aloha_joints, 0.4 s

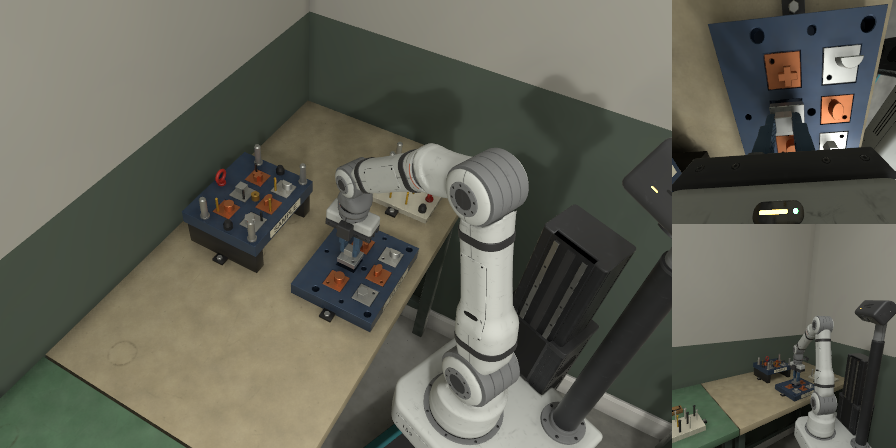R joints 92 10 122 0 48 65, 43 -406 77, 0 0 -100, -38 93 0, 21. Torso joints 422. Base. Camera 651 253 1142, -44 -51 -74, -79 61 4
[1.611, 0.170, 2.134, -0.001, 0.835, 1.143, 0.19, 0.422, 0.000, 0.000, 0.000]

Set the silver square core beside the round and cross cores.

[1.609, 0.179, 2.139, -0.002, 0.822, 1.145, 0.00, 0.422, 0.000, 0.000, 0.000]
